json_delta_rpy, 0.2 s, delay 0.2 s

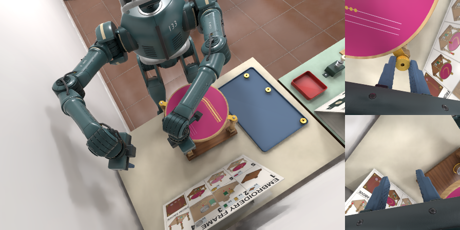R 568 -233 278, 0 0 -100, -95 30 0, 48. L 561 -42 207, 1 0 -100, 97 25 0, 24. Base. Camera 785 -4 982, -42 -6 -91, 27 95 -18

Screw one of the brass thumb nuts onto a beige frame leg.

{"left": {"position": {"x": -0.4, "y": 0.8, "z": -0.1}, "rotation": {"roll": 0.3, "pitch": -0.4, "yaw": -24.4}, "grip": 0.00}}
